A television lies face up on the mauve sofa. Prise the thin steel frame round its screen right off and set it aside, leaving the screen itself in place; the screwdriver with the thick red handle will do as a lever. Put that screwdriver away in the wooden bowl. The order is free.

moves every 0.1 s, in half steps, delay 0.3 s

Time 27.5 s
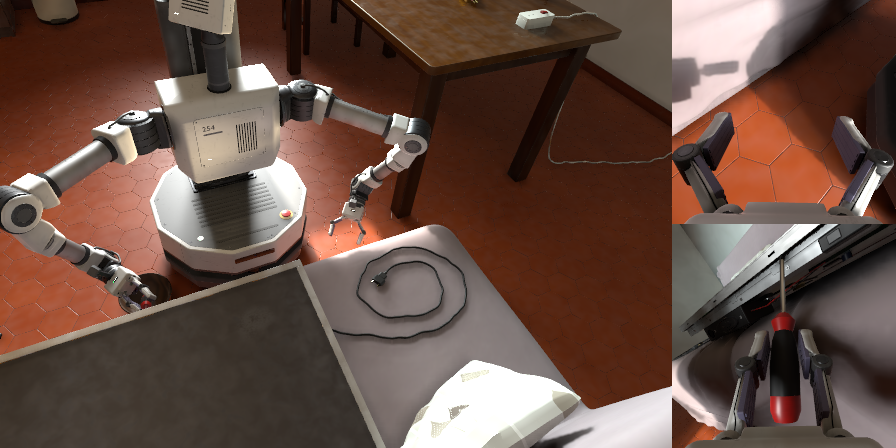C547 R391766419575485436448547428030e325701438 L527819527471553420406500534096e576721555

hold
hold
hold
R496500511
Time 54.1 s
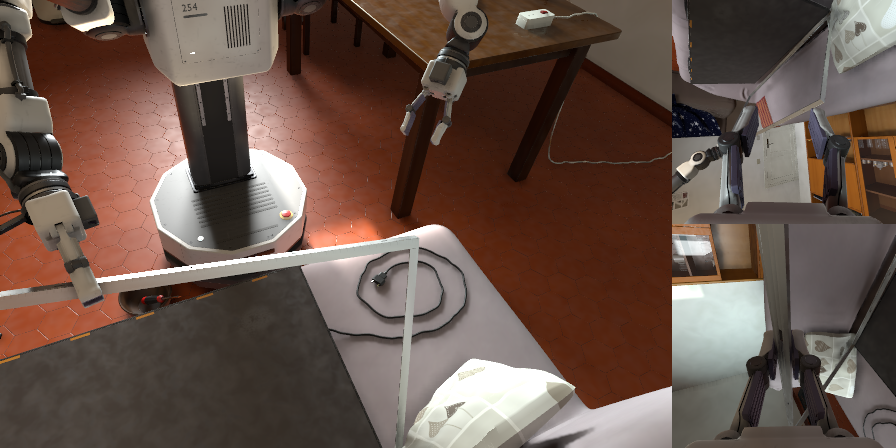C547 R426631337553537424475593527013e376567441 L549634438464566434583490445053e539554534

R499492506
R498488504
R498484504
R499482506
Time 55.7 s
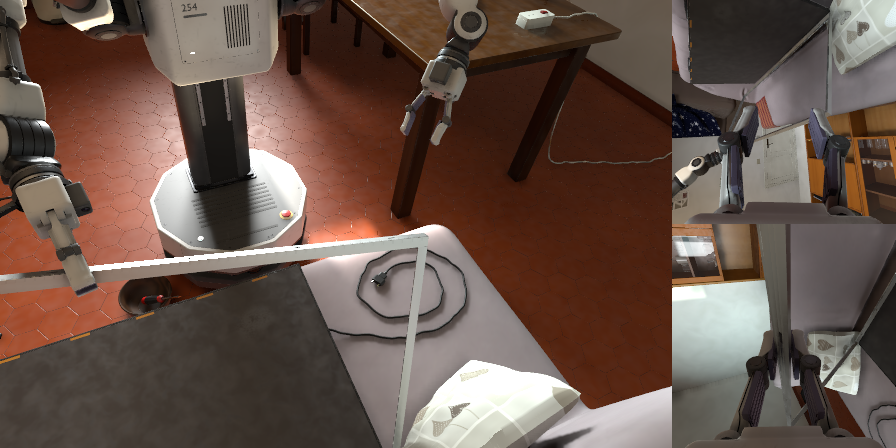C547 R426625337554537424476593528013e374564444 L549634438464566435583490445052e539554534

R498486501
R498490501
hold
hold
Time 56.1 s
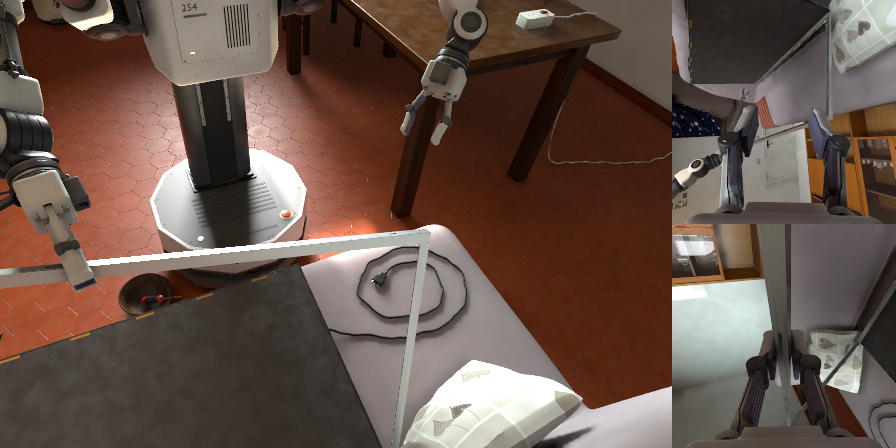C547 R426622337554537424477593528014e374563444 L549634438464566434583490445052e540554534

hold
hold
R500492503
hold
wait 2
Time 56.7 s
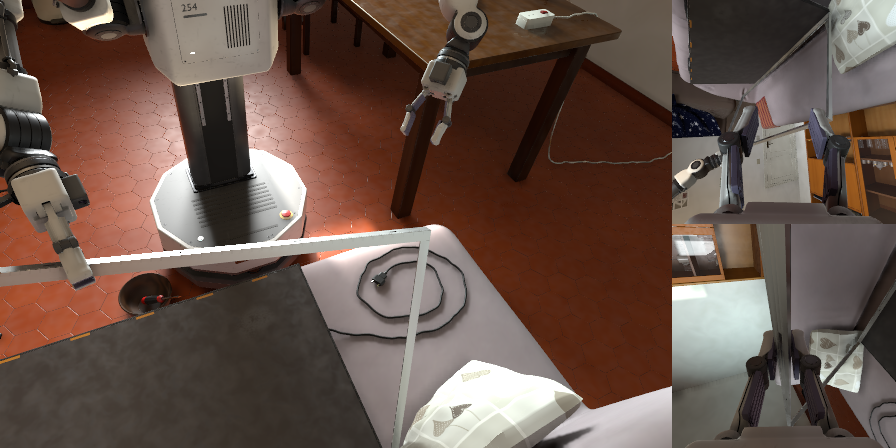C547 R426622337554537424477593528014e374563444 L549634438464566434583490445052e540554534

R497492500
R496490498500500497500
R496486498505500496500
R496482495508498497500
R495478494510498497500
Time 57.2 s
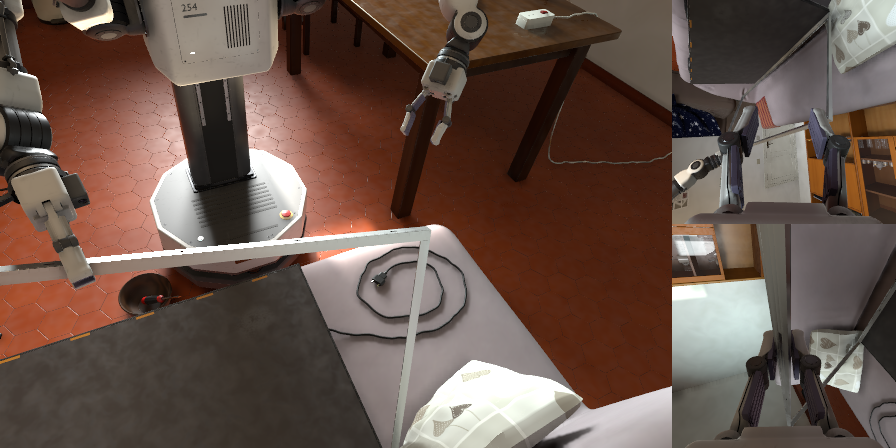C547 R426621338554537424477593528014e374563445 L549634438464566434583490445052e540554534

R491476492510498497500
R491472489512498496500
R493472491512498496500
R502474496512500496500
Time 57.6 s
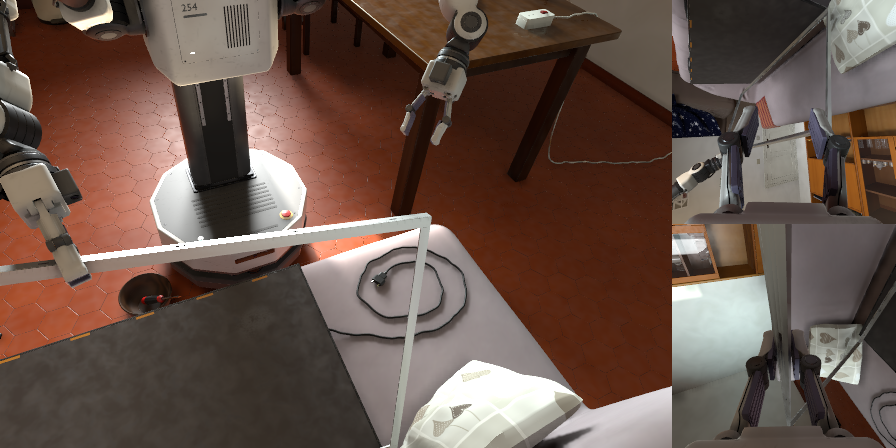C547 R425619337556541428477591535014e373563444 L549634438464566434583490445052e540554534

R515478503510502497500
R537480514507500499500
R553486522504498499500 L497496500499500498500
R562488527503498498500 L494490492498502494500
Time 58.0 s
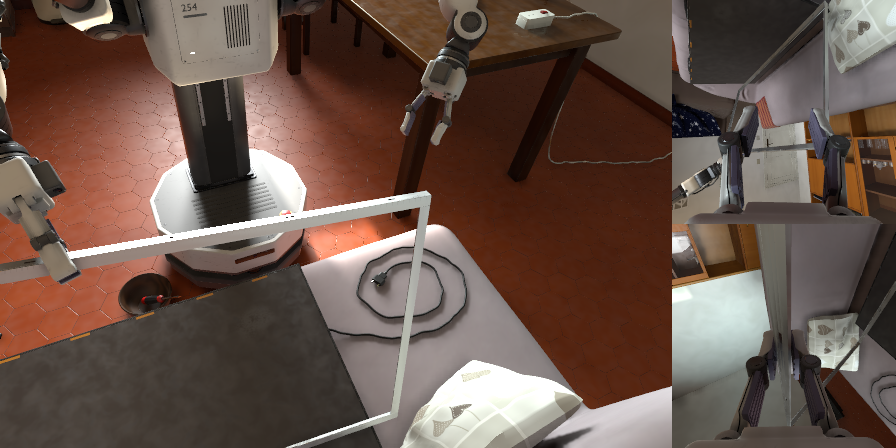C547 R424615335558548434478587544014e373564444 L549634438464566435583490445052e540554534

R566492529503498498500 L488482482497504490500
R566492529503498500500 L481472469493506485500
R568494531503498500500 L475466461492508481500
R568492531503498500500 L472462456491510479500
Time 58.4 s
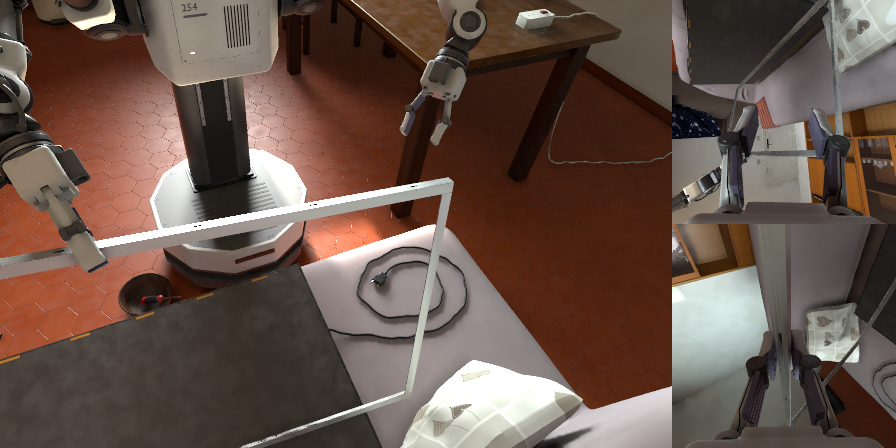C547 R434613338558551437478585549014e380562445 L549633437465567434582489444052e538553533

R565492530504498499500 L472462456493510478500
R566492529504498499500 L472462456490510477500
R566492529503498500500 L472462456490510477500
R568492531503498500500 L472460456490510477500
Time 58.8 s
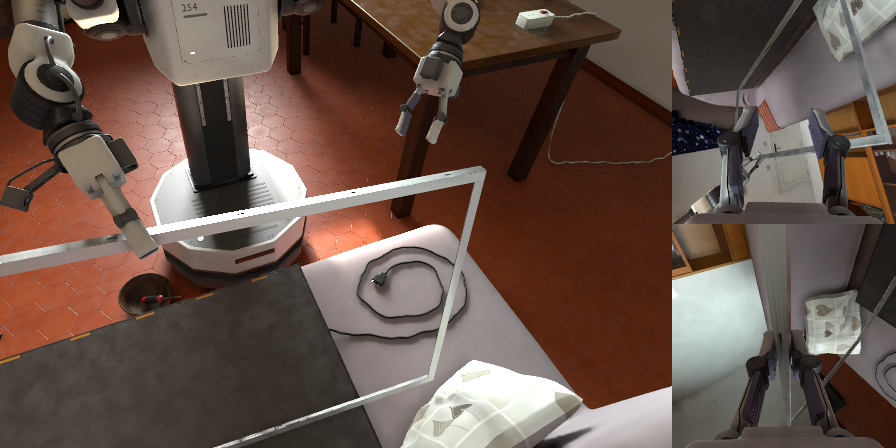C547 R448613344558554439477583551013e389560449 L545627430470568433577476441052e530551528

R566490532503498500500 L472462456490508477500
R566492532504498499500 L471460454490508477500
R566492529 L471460454490510477500
R566492529503498498500 L471460454493510478500
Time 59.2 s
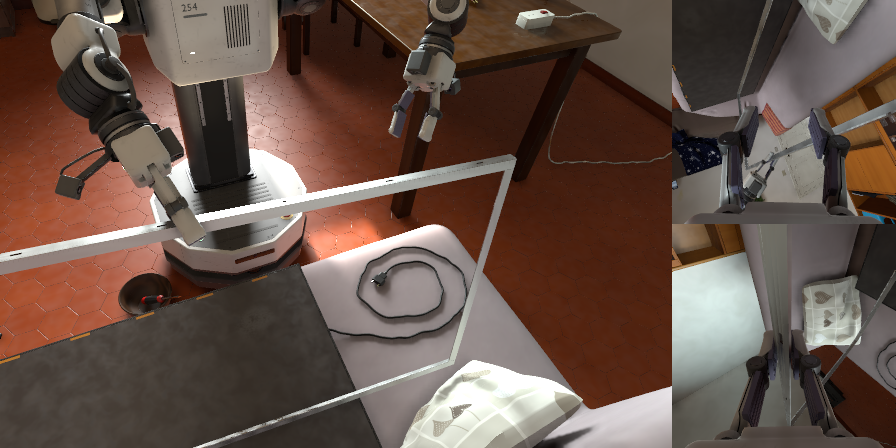C547 R461612349558557441476581554013e399560452 L539620420476569431567461437052e520549522

R568492531504498499500 L472462456491510476500
R565492530 L472462456490510477500
R562492530503498500500 L471460454490510477500
R558490525502498499500 L471460454490510477500
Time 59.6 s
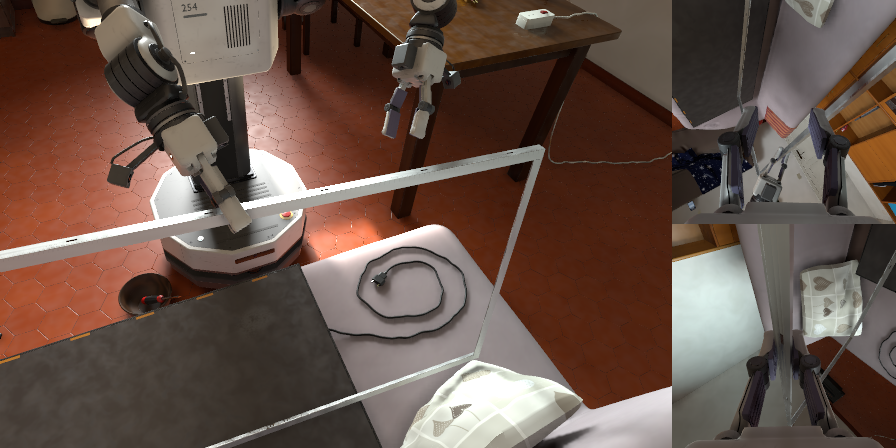C547 R475612355558559443475579556013e409561455 L534612410482568429556448436052e511549517

R551492523 L471460454490508477500
R543494519500498497500 L472464458491508479500
R538494519502498499500 L476466463491508482500
R524494514 L482474474493506488500
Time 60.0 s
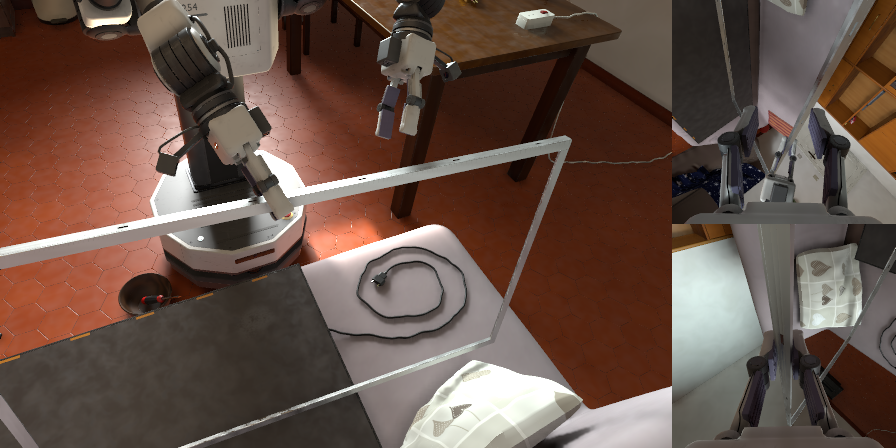C547 R488611361557562446474576559013e417564458 L528605400488566426542436436053e504551512

R516494510 L488482484495504491500
R508494507 L492490493
R501496504500500497500
R497496502502500499500
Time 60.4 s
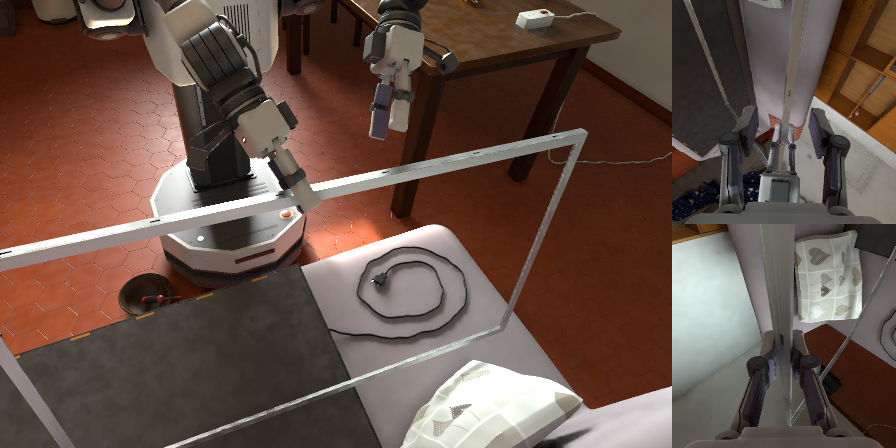C547 R496611364557563448473575561013e421567459 L524599392492564423530428437052e500553508

hold
hold
hold
L498506494
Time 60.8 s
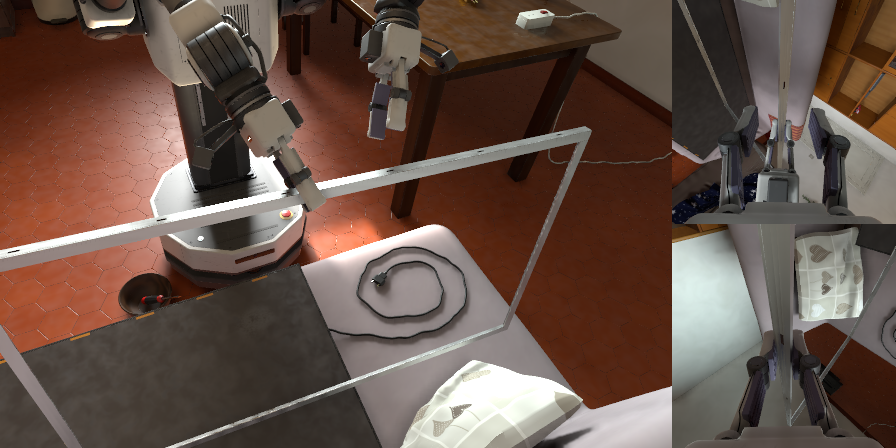C547 R497610364558563448473575561013e422568459 L523598391493563423528427437052e500554507

L498516481497500500497
L497530467497502500500
R497496502500500497500 L496536457496502501496
R498496504 L495540453
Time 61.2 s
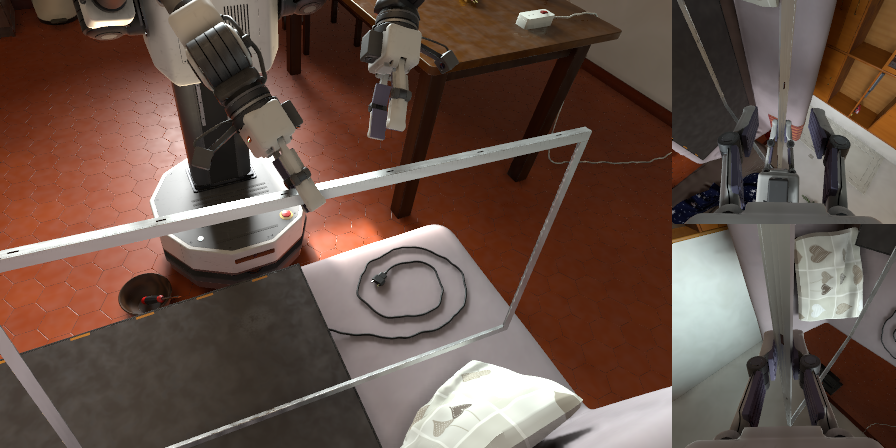C547 R497610364558563448473575561013e422568459 L523598390493563423528427438052e500554506

L495538455497502502495
L495532461
L495526468497500500484
L495518478
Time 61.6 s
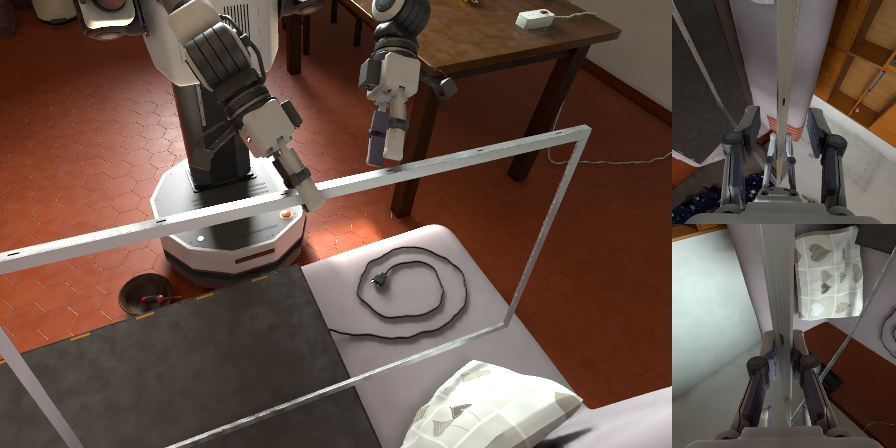C547 R497610364558563449473574561013e422568458 L523605381492562422528426439048e502563499

L496510488
L498504497
hold
L498498504
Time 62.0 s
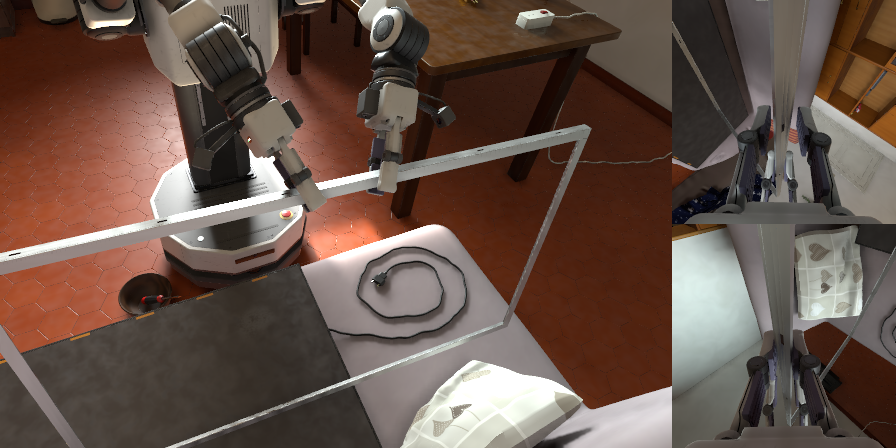C547 R497610364558563449473574561013e422568458 L522611374491561422527426439027e504573493

L498498504500500500479
hold
hold
R498496504
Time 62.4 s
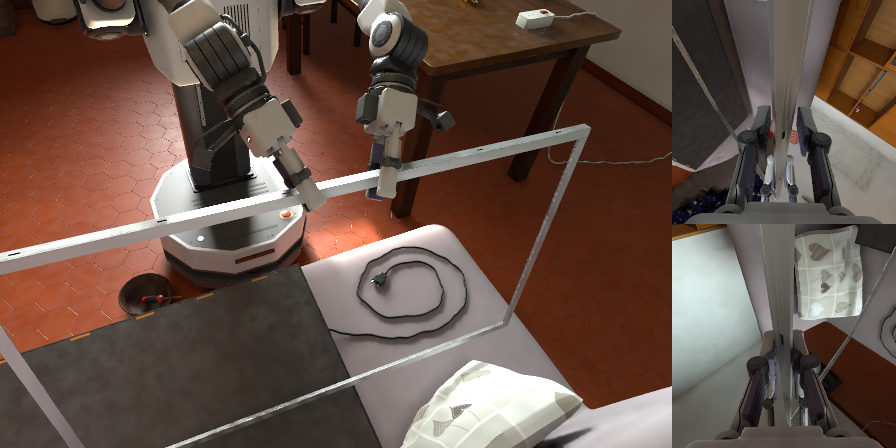C547 R497610364558563449473574561013e422568458 L522612373491561421527425439027e504575492

L498496504498500501494
L498496504498500501494
hold
hold
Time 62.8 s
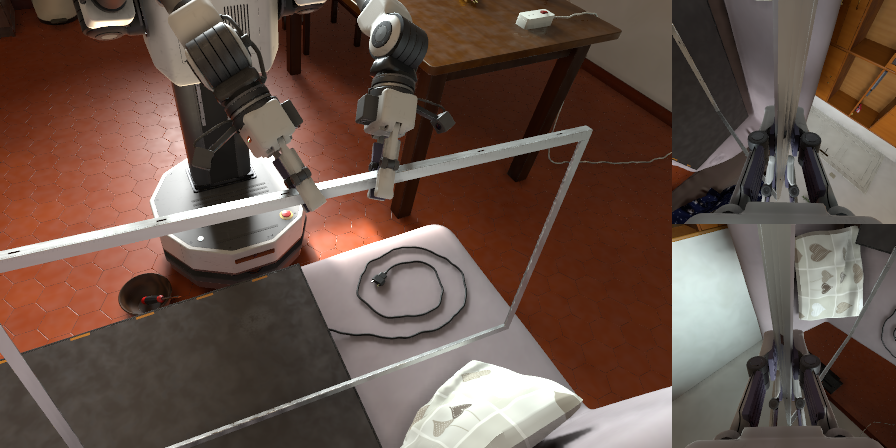C547 R497610364558563448473575561013e422568459 L522612373491561422527426439012e504575492

hold
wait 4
R498498504500500500510
hold
hold
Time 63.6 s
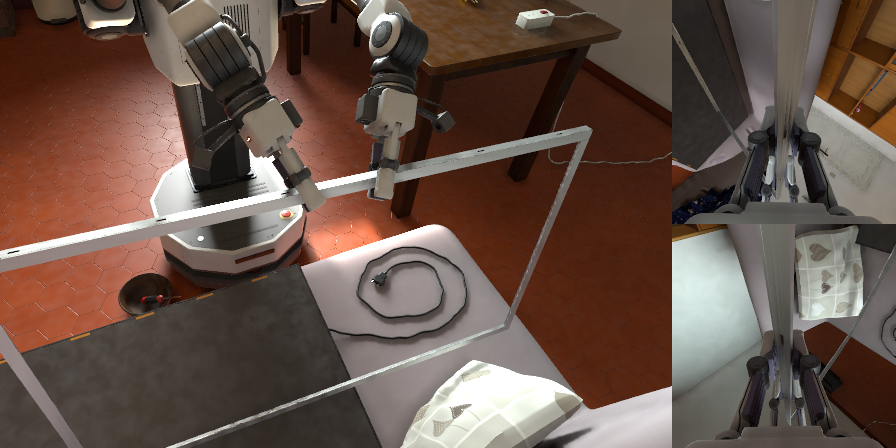C547 R497610364558563449473575561013e422568459 L522612373491561422527426439012e504575492

hold
R498498504500500500513
R497496505
R493494508500500500509
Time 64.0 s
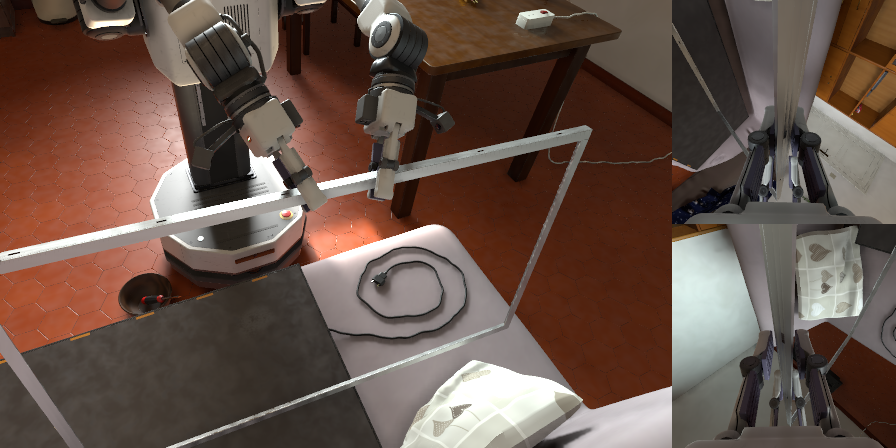C547 R497610364558563449473574561023e422568459 L522612373491562422527426439012e504575492

R484484515
R476474524500500500503
R463458534 L503494508
R456454540 L510490513
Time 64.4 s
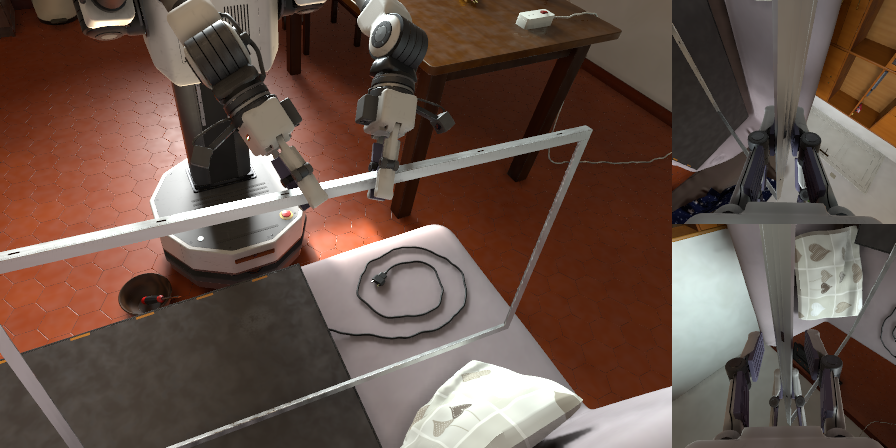C547 R496610365558563449473574561043e422567459 L522612373491562422527426439012e504575492

R450460543503498498500 L526486523
R448478541506496495500 L542482530497500500500
R442500536510494490500 L557478539497500500500
R436518533512492486503 L564474546494500499500
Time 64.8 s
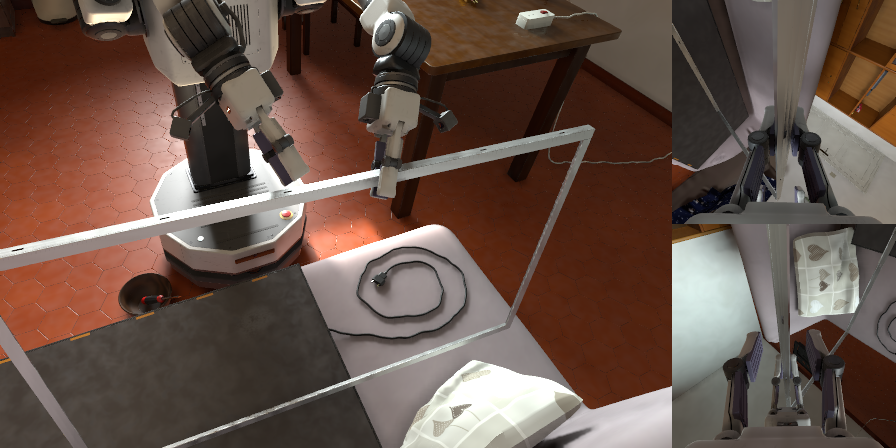C547 R489602371558563449474575561046e418557465 L524612374491561422527426439012e504574492

R434528529513490484500 L572474552494502499500
R431532529515488483500 L580472559494502499500
R434534529516488485500 L585472565496502498500
R434534529516488485500 L586472567494502499500
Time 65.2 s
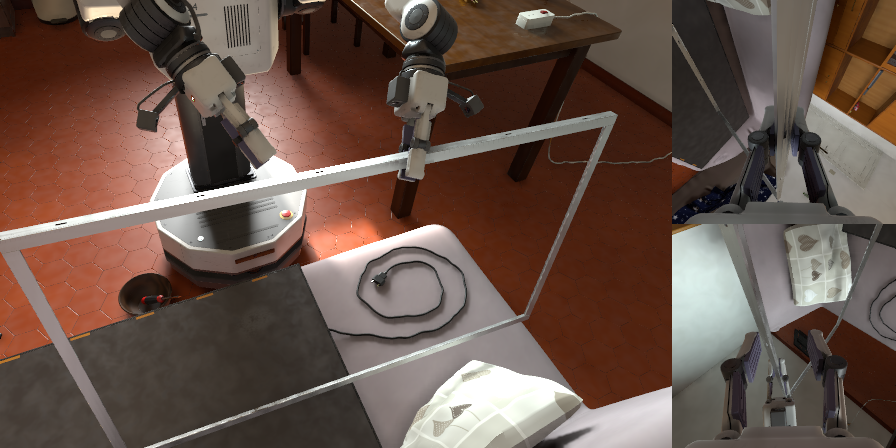C547 R477603377565561455477573565049e408548470 L535608381490560420525424440012e510569497

R434532529515490483500 L589470570494504499500
R434532529515490483500 L588470573493504501500
R433534528516490482500 L592468577492504499500
R436532528516488482500 L591470576490504497500
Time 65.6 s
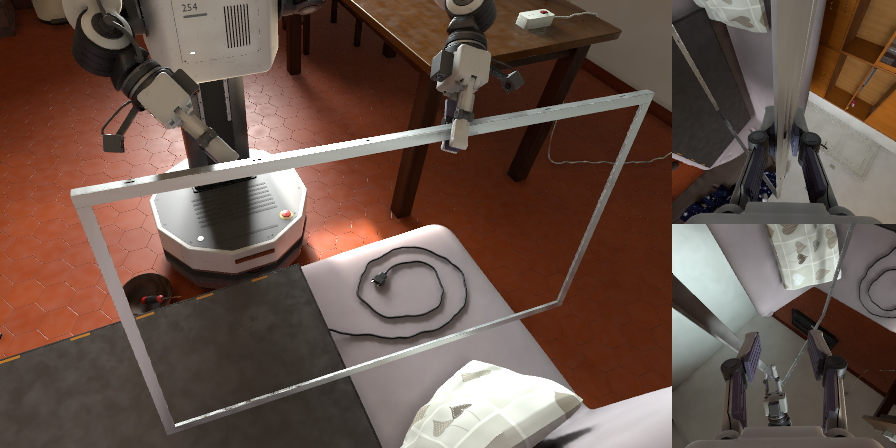C547 R464610382575557467480568570049e395545467 L553603394489558419522422441012e520562507

R444532526516488482500 L587472574492504496500
R459534522518486481500 L586472572493504498500
R482536516521486478500 L583472572492504499500
R506536511524484476500 L579476570492504499500
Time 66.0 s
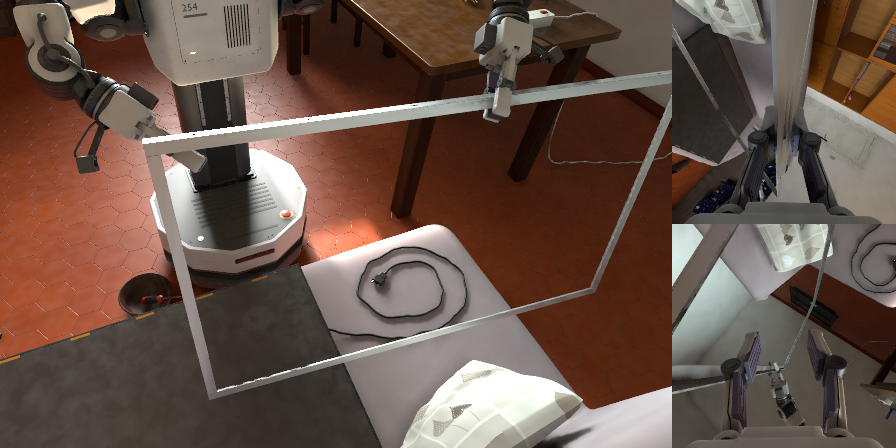C547 R451616388584549478483563576049e378547461 L571598409486555418518420443012e533560518

R523534507524482473500 L573478562490504497500
R528534506523482471500 L567478559492502499500
R529534508525482470500 L557478552492502499500
R529532508525482470500 L543480545494502499500
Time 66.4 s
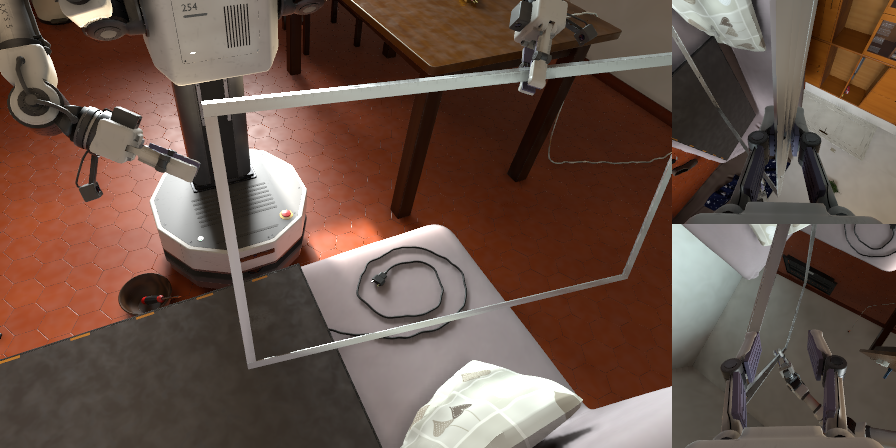C547 R449624390593537494484553583049e371554452 L587594423483552416515417446012e544561529

R529532505526482469500 L530484532494502499500
R528534503524484469500 L518490519
R528532503525484470500 L506494508
R525528506522486473500 L498494504
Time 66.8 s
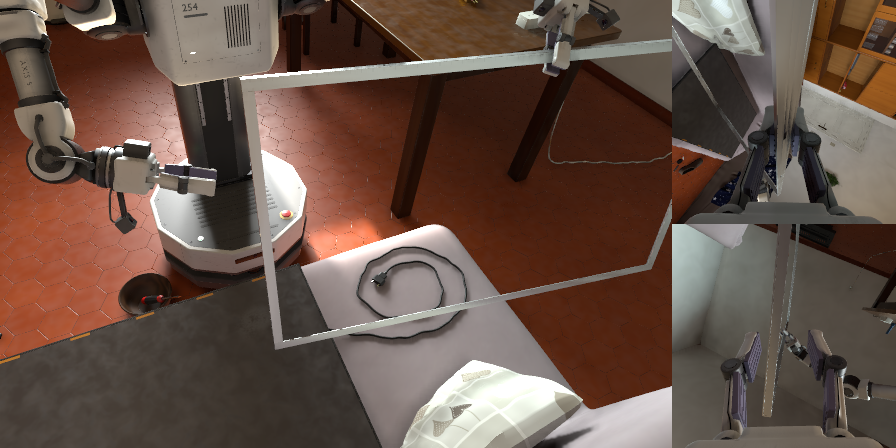C547 R455631391598518511482541589049e379567442 L598590433482550415512416448012e551564535

R518522506518488478500
R511514504510492484500 L495496504496502501500
R504506502507496492500
hold
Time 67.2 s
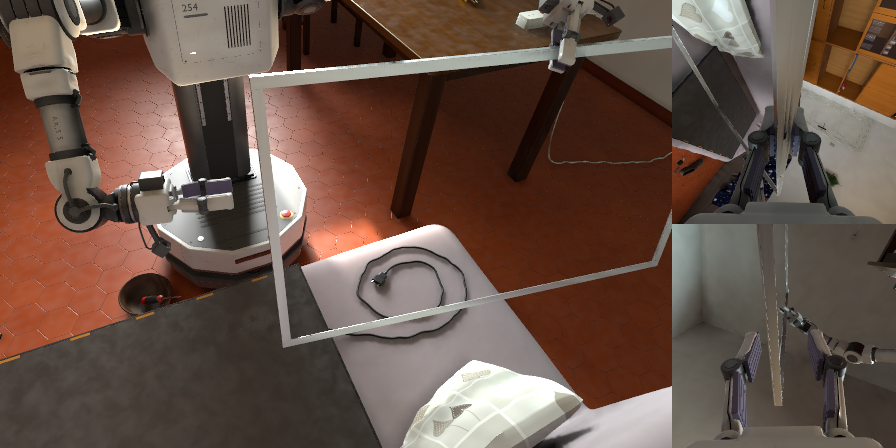C547 R461637392597496523479530593049e388583434 L600590435482549415512415449012e552565536

hold
hold
hold
hold
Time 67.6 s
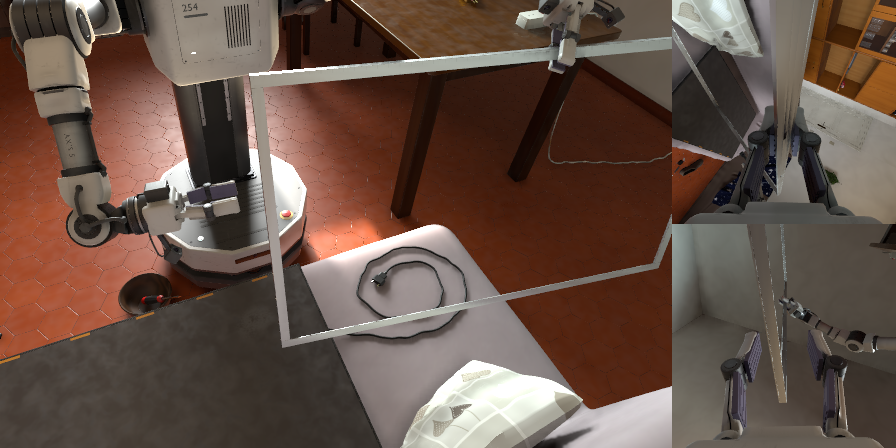C547 R463639392596491525478527594049e391589432 L600590435482548414512415449012e553565536

hold
R496498501 L493492501
hold
hold
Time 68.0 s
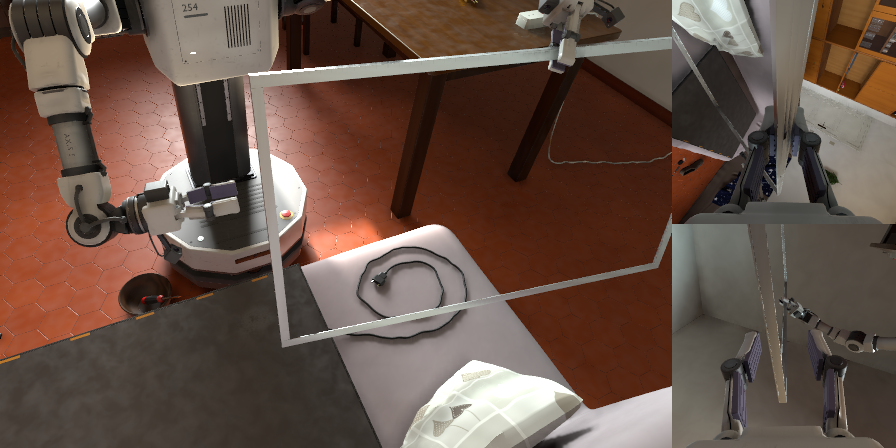C547 R463639392596491525478527594049e391589432 L600590435482548414512415449012e553565536

hold
L495496504
hold
R504498502499500498500
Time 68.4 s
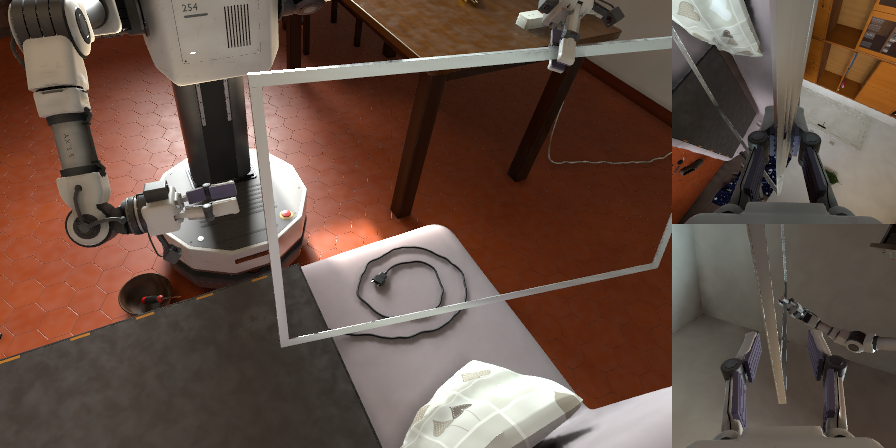C547 R462639392596491525478527594049e391589432 L600590434482548414512415449012e552565536

R516500498498498497500
R532502492495498497500
R546502487495498497500
R554500491495498497500
R553498499495498497500
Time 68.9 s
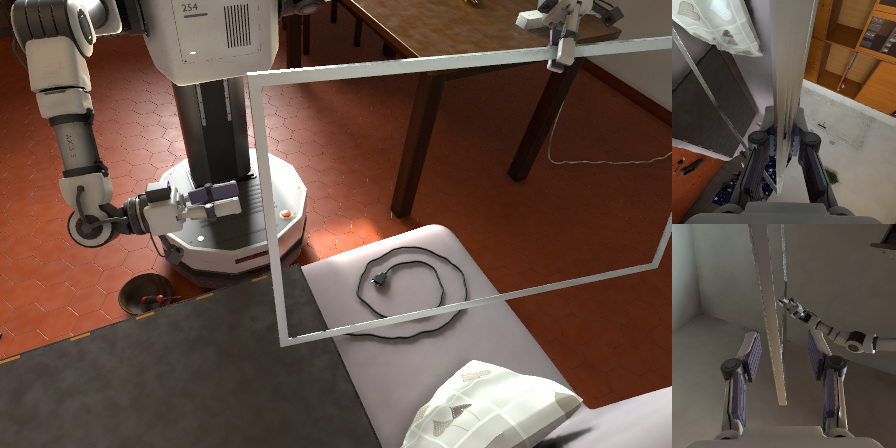C547 R464639392596490526478528593049e393590432 L600590435482548414512415449012e552565536

R549494507498498497495
R543494512
R534494511500502500484
R523494510
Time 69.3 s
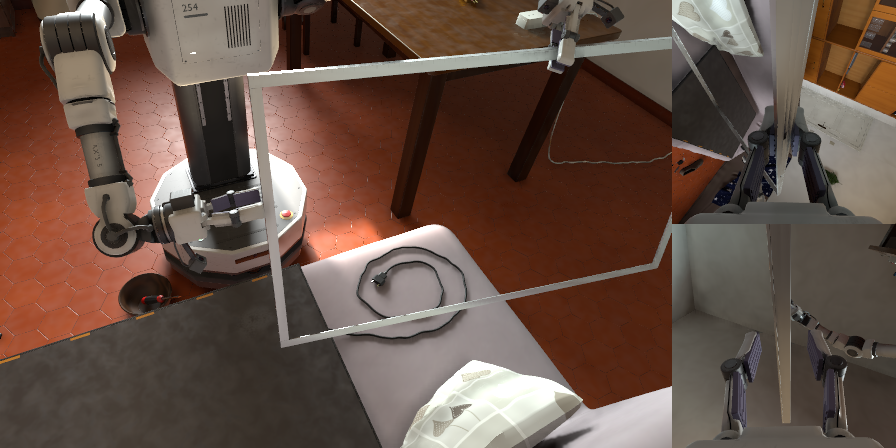C547 R474640390595489528476532592049e401596433 L600590434482548414512415449012e552565536

R512494506
hold
hold
hold
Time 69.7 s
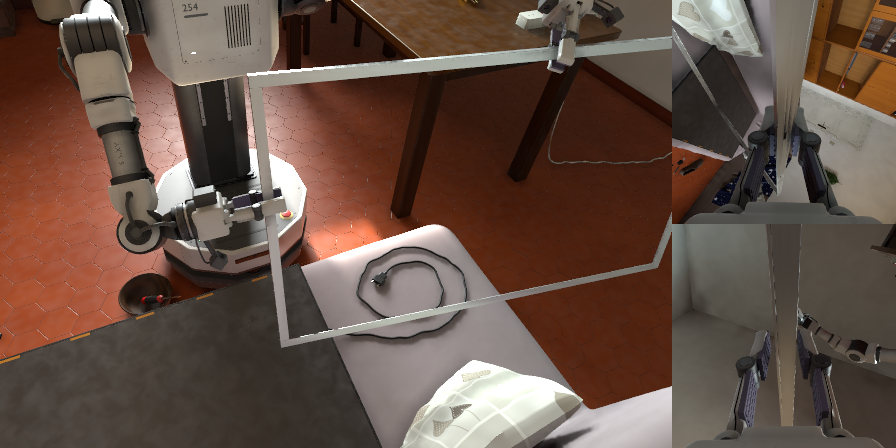C547 R482639391595489528476532592029e406597434 L600590435482548414512415449012e552565536

R497498502500500500478
hold
hold
hold
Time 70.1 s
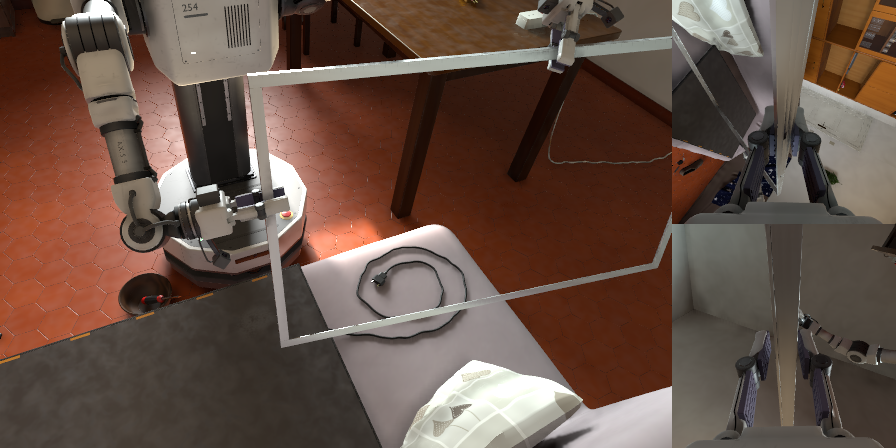C547 R483639392595489528477532592029e406597435 L600590434482548414512415449012e552565536

hold
hold
hold
hold
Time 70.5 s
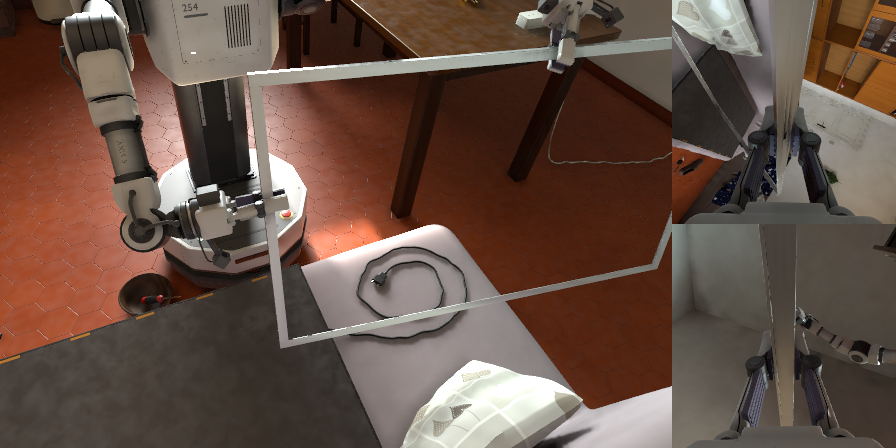C547 R483639391596489527477531592014e406596435 L600590435482548414512415449012e552565536

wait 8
R495498504
hold
hold
R495498504
hold
hold
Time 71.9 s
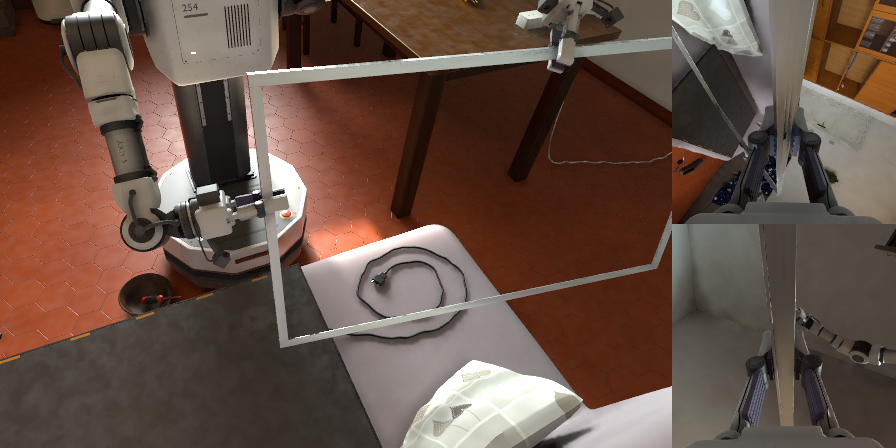C547 R483639392596489527478531592014e406596435 L600590434481548414512415449012e552565536

R497502502 L497498502
R497514502e502532496 L497512502e501526492
R497532502e502550496 L497530502e501544492
R497548502e502564496 L497546502e501556492
R497552502e502566496 L497550502e502554493
R495552504e502566496 L497548502e502554493
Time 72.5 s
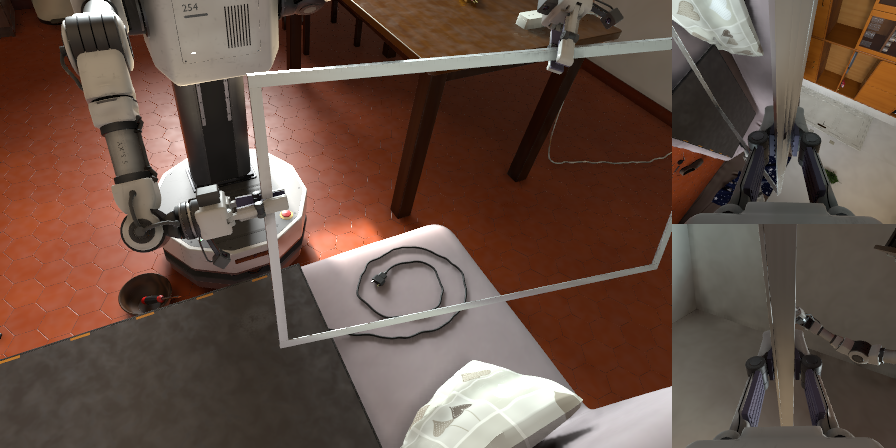C547 R483640392596489527478531592014e406597435 L600591435481548414512415449012e552566536

R495544504e502560496 L495540504e501552492
R495528504e500548500 L497524502e498550488
hold
hold
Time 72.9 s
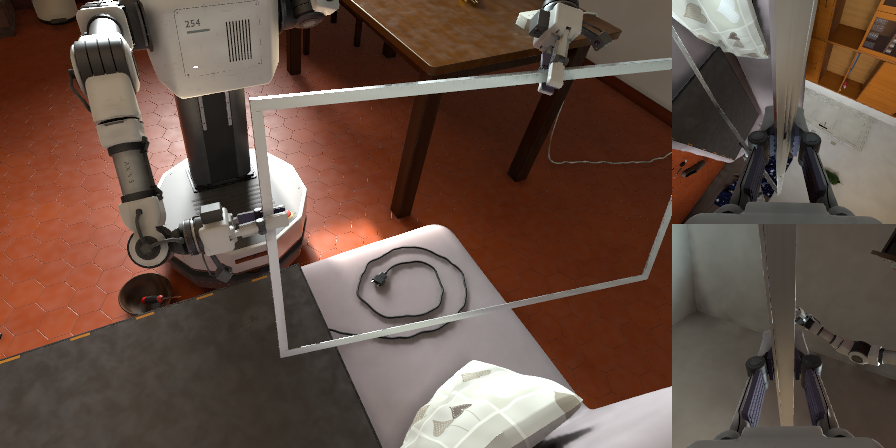C547 R483651392596489527478531592014e406608434 L600602435481548414512415449012e553576536

hold
hold
hold
L500504503497500502500
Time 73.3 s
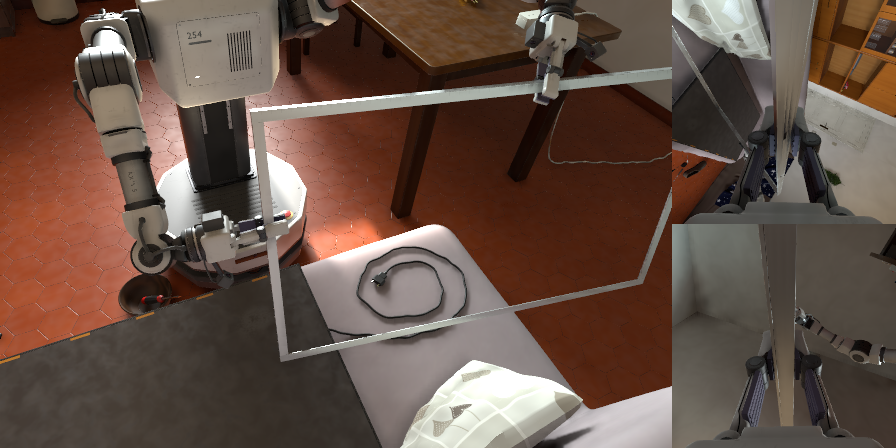C547 R483654392596489527478531592014e406611435 L600606434481548414512415449012e552581536

R495498507498498504500 L502512503498500504500
R493498508498498507500 L505520503498500507500
R495498509498498507500 L508524504499500508500
R493498511498498507500 L508528504499500508500
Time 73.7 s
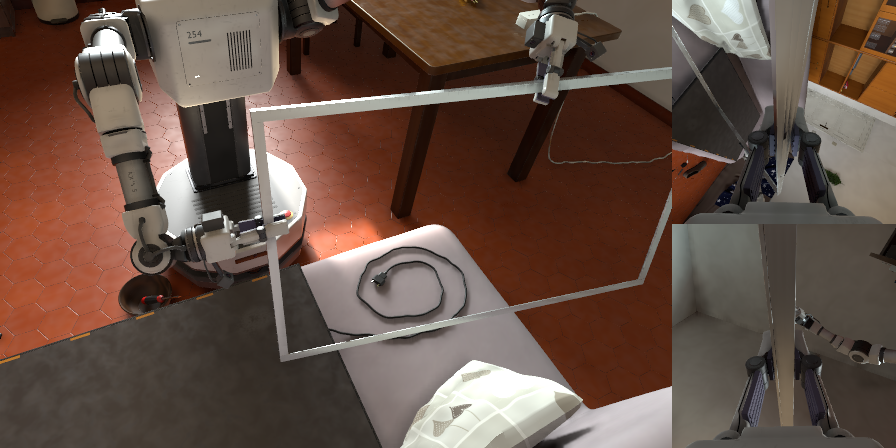C547 R483655392596489527478531592014e406612435 L600606434481548414512415449012e553581536

R493498511497498510500 L509534505499500508500
R493498511497498510500 L509536505499500508500
R492498512497498510500 L509538505499500511500
R492498512499498508500 L508538504500500510500
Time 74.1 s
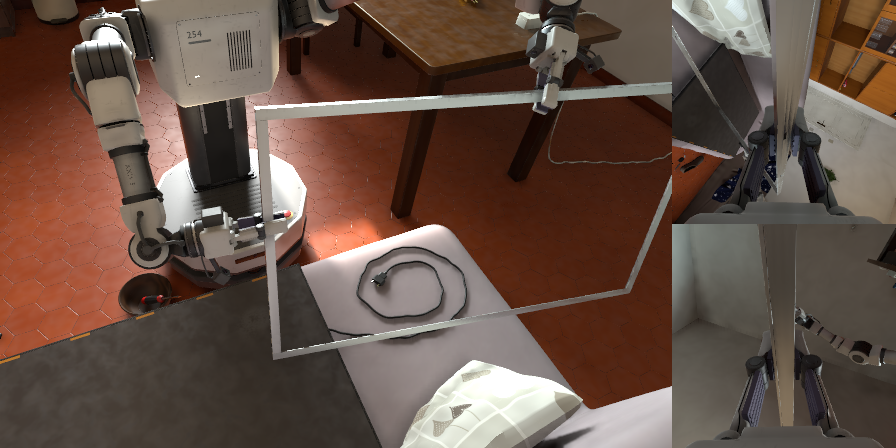C547 R482655393596494526477530593014e406608436 L602612435478547415516415449012e555585535

R490498510499498508500 L507536505500498510500
R492498509498496507500 L504534505499498508500
R492496509498496507500 L504528505498498507500
R493496508498498504500 L502524503499500506500
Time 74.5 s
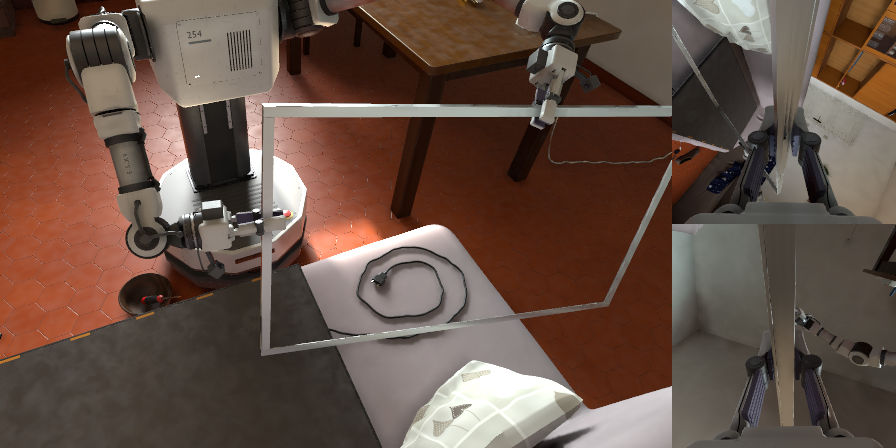C547 R482655395597501525476528593014e405603437 L604620435473545415521417449012e558591533

R495498507500498503500 L502516503499500506500
L500508503500498503500
hold
hold
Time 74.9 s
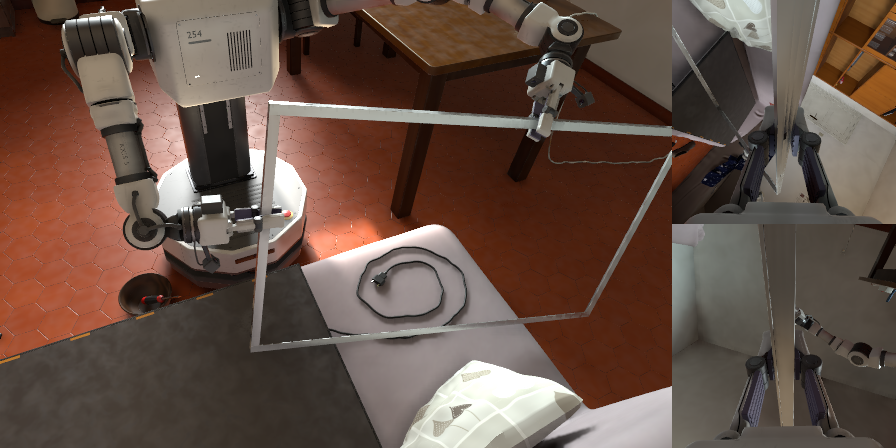C547 R481655396597507524475527593014e404599438 L606627436470544415526418449012e560596532

hold
hold
L498496501
R497496502497496500500 L498498501
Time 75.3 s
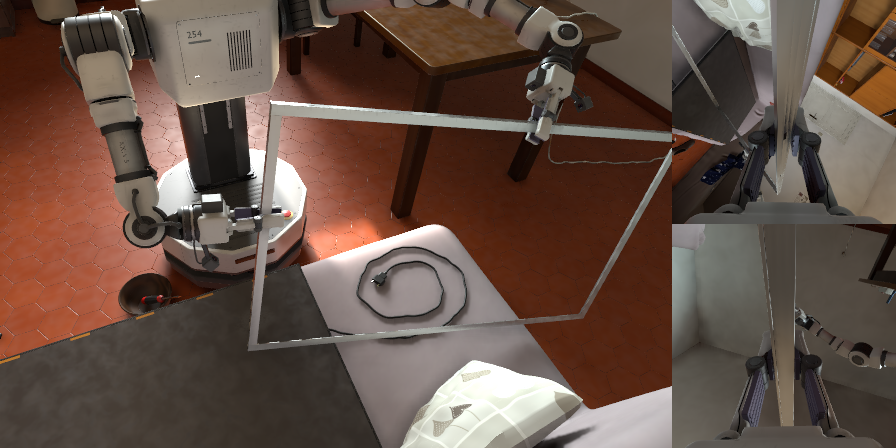C547 R481655397597508524475526593014e404599439 L606629436470544415527419448012e561597532

L500502500498498501500
L500502500
L500502500498498501500
R494498502497496500500 L497502500
L497502500498498501500
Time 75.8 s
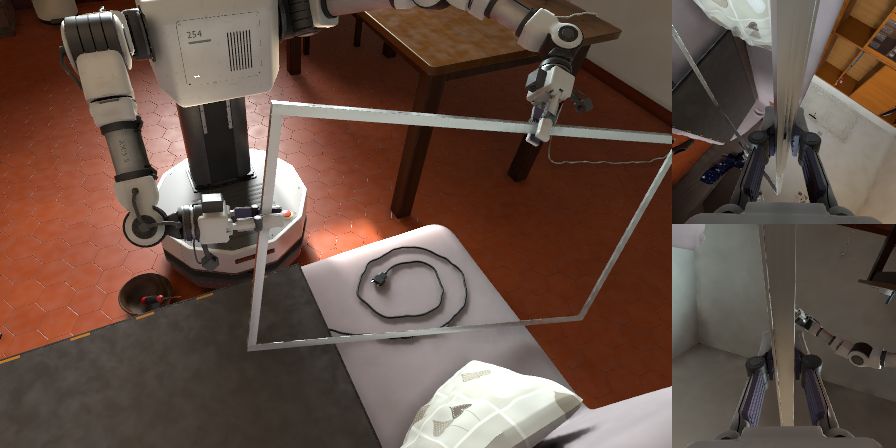C547 R481655397597508524475526593014e404598439 L606630436469543415527419449012e561598531

L498502501
R497498502500498500500 L500502500
L500502500498498501500
L500502500
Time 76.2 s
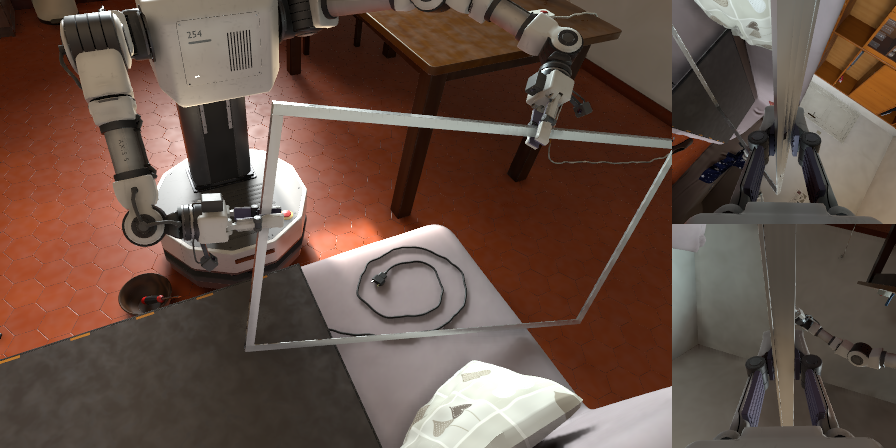C547 R481655396597509524474527593014e404598439 L606631435469543415528419449012e561599531

R497498502497496500500 L498502501
L498502501498498501500
L498500501
R495496504498498501500 L500500500498500501500
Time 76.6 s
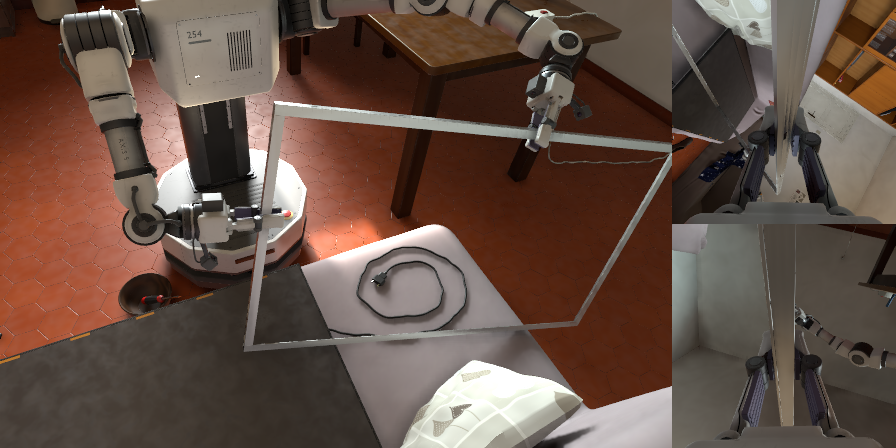C547 R481655396597510523475526593014e404598439 L607633435468542415529419449012e561601530

L500502500
R497498500500500500500 L495496504
R497500500
L496496501
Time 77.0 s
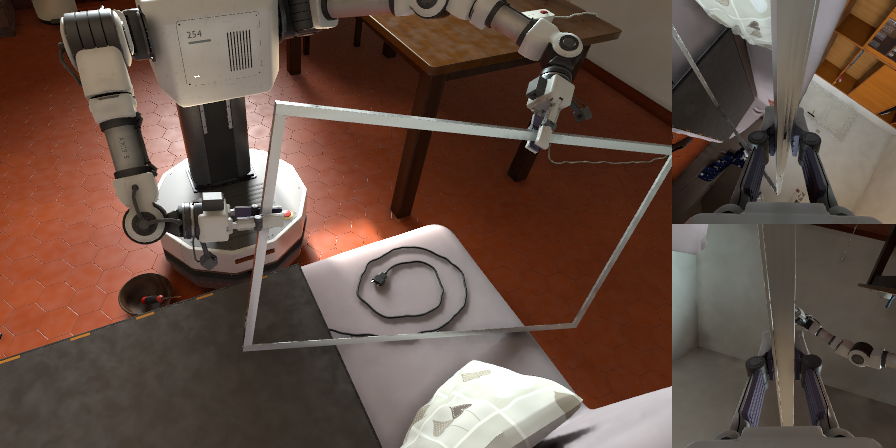C547 R481655397597511523475526593014e404597439 L607633435468542415529419449012e562602529

hold
hold
R497498502
hold
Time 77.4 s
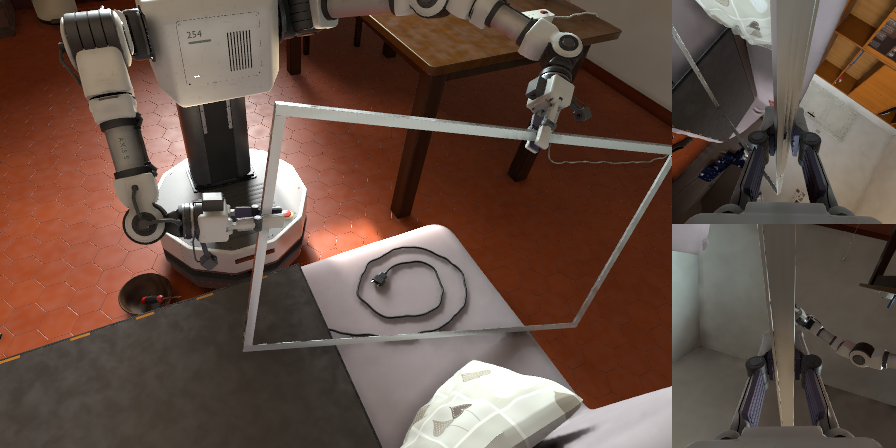C547 R481655396597510522476526593014e404597439 L607633435468542415529419449012e562602529

hold
L496496501500500500510
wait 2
L497498502
L497498502498500501514
